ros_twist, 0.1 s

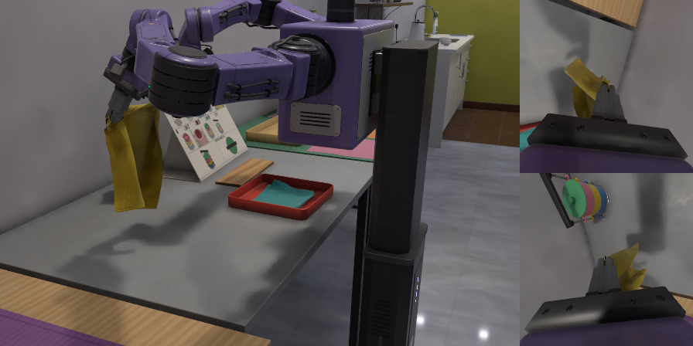R 457 90 324, 50 0 -87, -87 0 -50, 2. L 458 279 323, 50 0 -87, 87 0 50, 2. Base. Camera -304 1262 577, 38 -88 -30, -92 -40 1

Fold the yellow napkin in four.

right_twist: {linear: {x: 0.000, y: 0.000, z: 0.000}, angular: {x: 0.00, y: 0.00, z: 0.00}}
right_gripper: {position: 0.002}
left_twist: {linear: {x: 0.002, y: 0.000, z: 0.007}, angular: {x: 0.00, y: 0.00, z: 0.00}}
left_gripper: {position: 0.001}
cmd_vel: {linear: {x: -0.029, y: 0.000}, angular: {z: 0.00}}
